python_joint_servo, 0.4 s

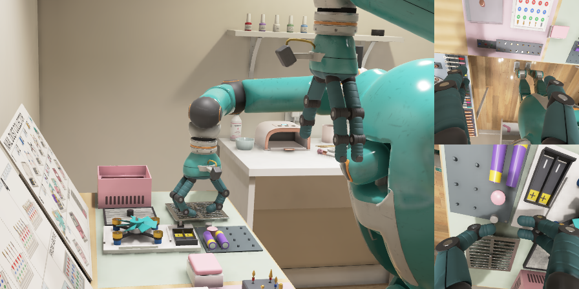R joints 81 66 -59 117 81 -91 54, 444 -194 41, 1 -1 -100, 97 24 1, 32, tips 0 -25 130, 12 24 131, -12 24 131. L joints 115 94 -56 114 -60 111 -35, 383 302 318, 0 -1 -100, 0 -100 1, 126, tips 0 75 145, 12 -74 147, -12 -74 147. Torso joints 420. Base. Camera 746 1070 481, -25 -95 -21, -97 25 4
right.servo_j([1.416, 1.144, -1.022, 2.040, 1.419, -1.590, 0.949])
right.gripper.move(0.032)
right.move_thumb(0.000, -0.025, 0.130)
right.move_index(0.012, 0.024, 0.131)
right.move_middle(-0.012, 0.024, 0.131)
left.servo_j([2.005, 1.633, -0.978, 1.988, -1.052, 1.932, -0.613])
left.gripper.move(0.126)
left.move_thumb(0.000, 0.075, 0.145)
left.move_index(0.012, -0.074, 0.147)
left.move_middle(-0.012, -0.074, 0.147)
torso.move(0.420)
base.move(0.000, 0.000, 0.000)

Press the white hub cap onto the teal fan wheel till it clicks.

right.servo_j([1.363, 1.202, -1.039, 2.146, 1.399, -1.544, 0.816])
right.gripper.move(0.033)
right.move_middle(-0.012, 0.024, 0.130)
left.servo_j([2.009, 1.633, -0.977, 1.987, -1.052, 1.936, -0.611])
torso.move(0.419)
